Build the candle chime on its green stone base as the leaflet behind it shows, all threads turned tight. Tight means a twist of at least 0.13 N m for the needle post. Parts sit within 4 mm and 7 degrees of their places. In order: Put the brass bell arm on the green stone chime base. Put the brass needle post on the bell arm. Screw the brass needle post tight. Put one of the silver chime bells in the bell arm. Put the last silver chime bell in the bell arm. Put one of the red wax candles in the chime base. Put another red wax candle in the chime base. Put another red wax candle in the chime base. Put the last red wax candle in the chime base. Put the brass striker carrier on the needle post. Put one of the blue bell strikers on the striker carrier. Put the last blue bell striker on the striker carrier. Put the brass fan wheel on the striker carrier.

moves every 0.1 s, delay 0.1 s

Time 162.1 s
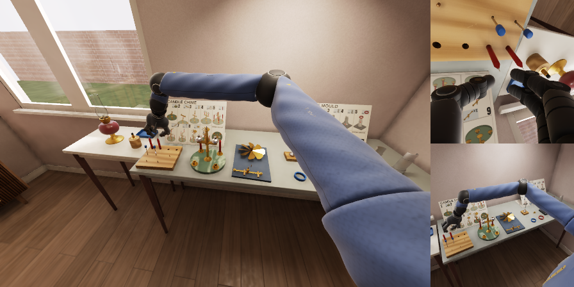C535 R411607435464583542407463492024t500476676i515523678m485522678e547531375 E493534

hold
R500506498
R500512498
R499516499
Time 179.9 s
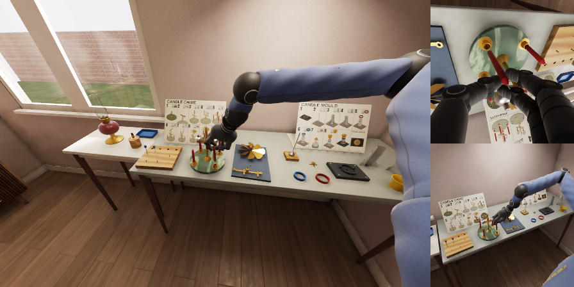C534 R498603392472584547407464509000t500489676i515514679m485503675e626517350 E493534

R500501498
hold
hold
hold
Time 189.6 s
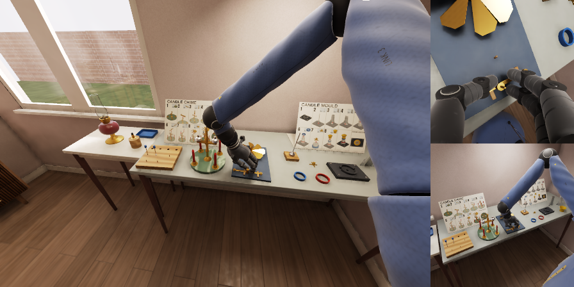C534 R540630384548587512573467441014t500481677i515517678m485518678e572481354 E493534

R499499499t500504500i500496500m500497500
R498500499t500505500i500495500m500496500
R498502499t500505500
Rt500505500i500495500m500496500
Rt500499500i500495500m500501500
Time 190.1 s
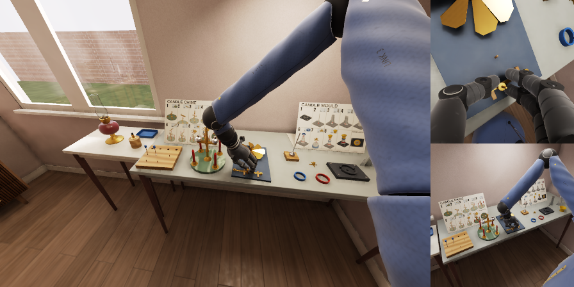C534 R540631384548587512573467441008t500485677i515514678m485515678e572481354 E493534

R499499499i500495500
Rt500502500i500499500m500499500
Rt500507498i500498499m500494499
Rt500512496i500495497m500491497
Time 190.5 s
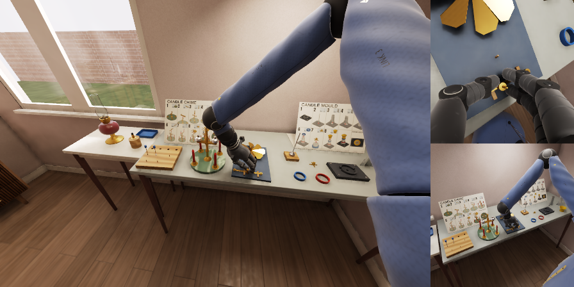C534 R540631384548587512573467441006t500484677i515509678m485516678e572481354 E493534

Rt500512495i500494497m500490496
Ri500494497m500488495
hold
Rm500487495
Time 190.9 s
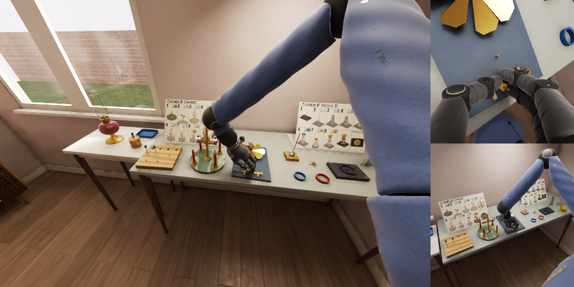C534 R540631384548587512573467441000t500489676i515504675m485516679e572481354 E493534

Rt500509496
Rm500486495
R499498499t500510496i500498499
R499494499e499496498
R499489499
R499485499
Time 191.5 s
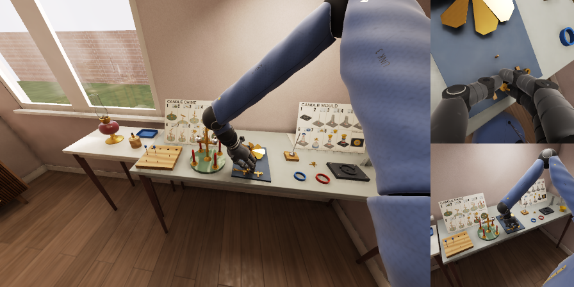C535 R540630384548587512573467441000t500489676i515503675m485516679e571480354 E493534

R499482499500499500500
R495477501499497501500
R488471504499493502500
R481467507497487503500
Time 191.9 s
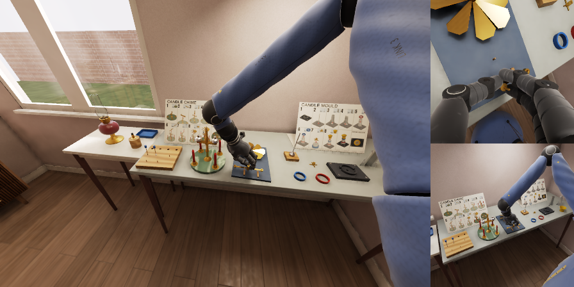C534 R539623384547587513575467442000t500490676i515503675m485516679e573475350 E493534

R476465509496481504500e509480482
R474466510496477505500e512480481
R474467510497475505500e515483482
R474469511497475504500t500509496m500485494e515486484
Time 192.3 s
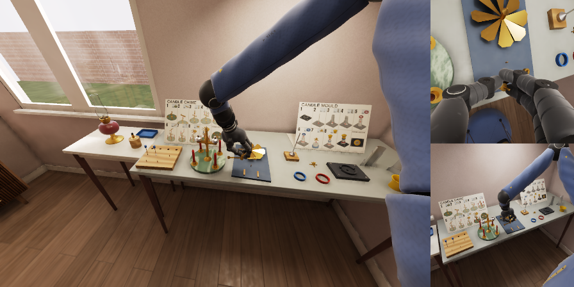C534 R529609389538590520589470466000t500490676i515503675m485516679e577466342 E493534

R473470511498475504500e515489486
R473471510500475503500e520495490
R474472509501474503500e527506498
R474474510501474502500e524507499
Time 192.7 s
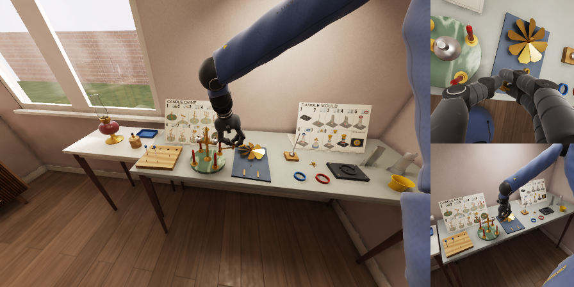C534 R517596394524593529597474503000t500489676i515503675m485516679e583461336 E493534

R474474511502475502500e516501495
R471474511503475501500e511497492
R469473511505475501500e509496493
R469474512506475500500e507497495
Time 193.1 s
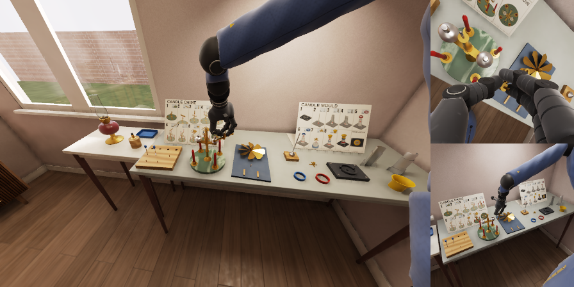C534 R505585399509592538589475539000t500490676i515503675m485516679e589460333 E493534

R470475513506476500500e505498496
R471479512506480499500
R472483510505484499500
R476489508504489500500
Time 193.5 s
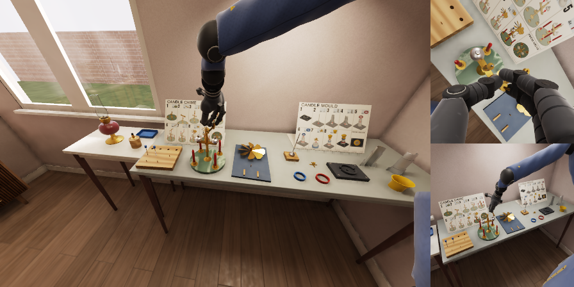C534 R492575406495588547570470565000t500490676i515503675m485516679e589458331 E493534

R483495506502495500500
R491499502t500508496m500484493
R496499500
R499498499501500501500
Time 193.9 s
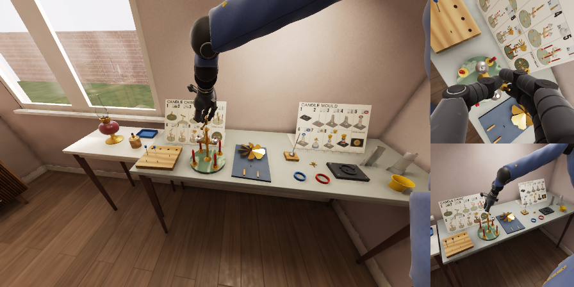C534 R485572409491587548563467571000t500489676i515503675m485516679e586458332 E493534

hold
hold
hold
R498500499500499497500
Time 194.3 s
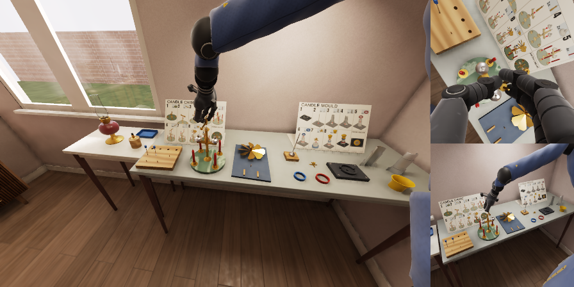C534 R485572409490587549563467570000t500489676i515503675m485515678e586458332 E493534

R498502499501498495500
R497503498501498494500
R498503498501499494500
R499503499501499496500
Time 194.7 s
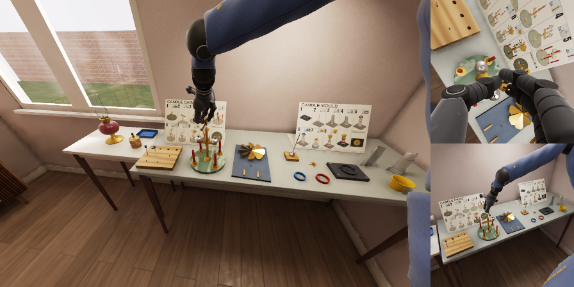C534 R484574409494587550559463572000t500489676i515503675m485515678e582457332 E493534

R499504499
R500504498
R499504498
R498504499
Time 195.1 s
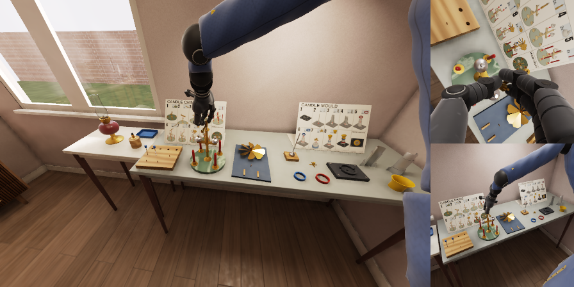C534 R484576409497587550557461572000t500489676i515503675m485515678e579457333 E493534

R498504499
R499504499
R500504498
R499504498
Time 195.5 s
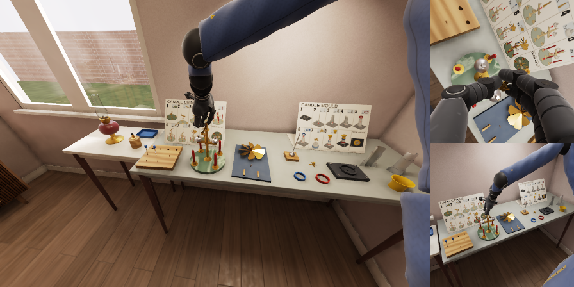C534 R484578409497586550557460572000t500489676i515503675m485515678e579458334 E493534

R499504499
R499502499
hold
hold
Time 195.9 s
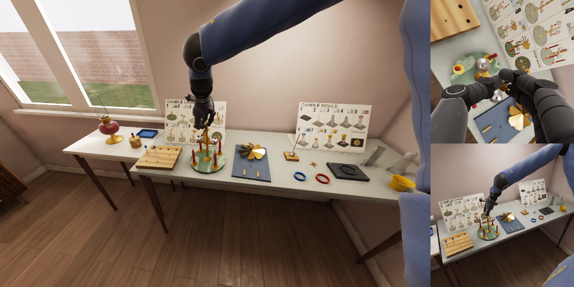C534 R484580409497587550557461572000t500489676i515503675m485515678e578459335 E493534

Rt500504499i500499500m500492497
R499499499t500501500i500500501m500499500
Rt500499500i500502500m500501500
Rt500497500i500503500m500503500
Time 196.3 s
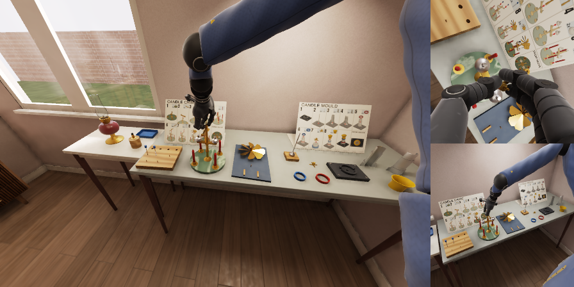C534 R484580409497586550557460572000t500488676i515503675m485516678e578459335 E493534

Rt500496499i500505499m500503499
Rt500491500i500512501m500507499
Rt500490500i500514502m500508499
Ri500513503m500504500
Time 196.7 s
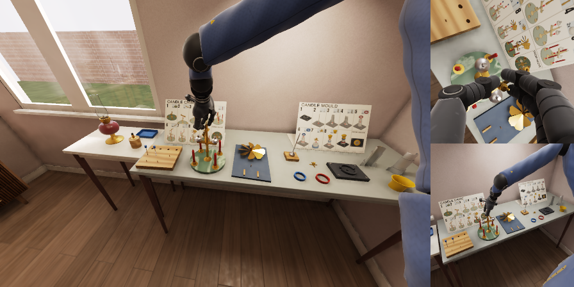C534 R484580409497587550557461572008t500484676i515508675m485520678e578459335 E493534

Rm500500501
Ri500504501m500498500
R499494499i500502501m500498500
R499487499e500495494
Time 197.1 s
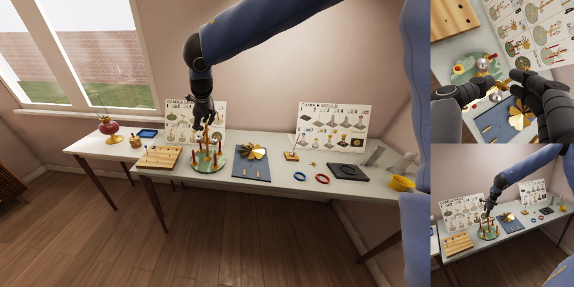C534 R484580409497586550557460572024t500476676i515521678m485524678e578459335 E493534

R495482499500503502500i500501500
R488481499499509505500
R481485501499516510500
R476494503498524515500
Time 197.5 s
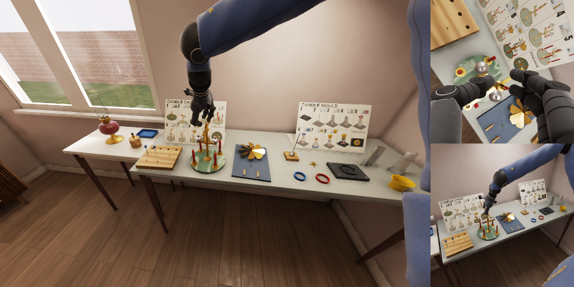C534 R482574409497587550563463568024t500476676i515522678m485523678e577456333 E493534

R473500503497530518500
R474504503496532519500e485515518
R474505502496532519500e487515517
R476506501496532519500e489518518
